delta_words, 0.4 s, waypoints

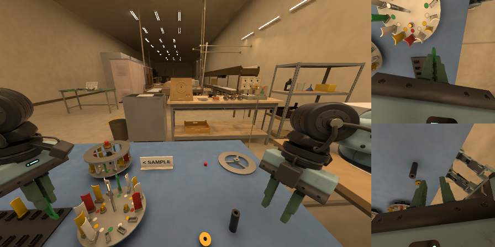R 204 278 195, -23 96 -13, 53 1 -85, 28. L -314 259 198, 0 100 0, -22 0 -98, 5. Base. Camera 433, 0 35 94, 100 0 0

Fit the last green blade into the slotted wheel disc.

R right 0 tipright 1 L right 92 up 5 away 1 cw 31 close 5 B500500500
